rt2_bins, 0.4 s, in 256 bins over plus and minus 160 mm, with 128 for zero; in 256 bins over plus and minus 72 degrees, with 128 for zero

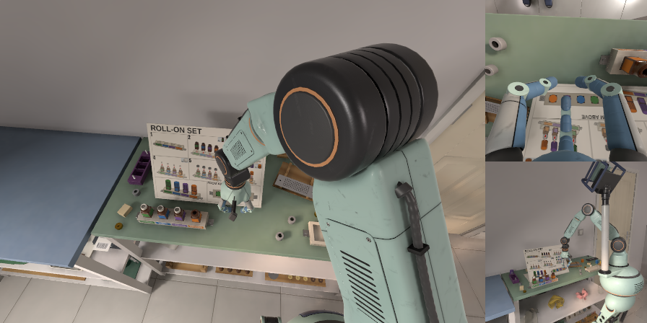R 368 274 906, 0 0 -100, 46 89 0, 34, tips 0 -25 146, 21 13 147, -22 12 147. Base. Camera 44 218 1562, 62 7 -78, 11 -99 0

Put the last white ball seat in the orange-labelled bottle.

0 136 57 122 129 128 130 195 128 128 128 128 128 128 128 128 128 128 128 128
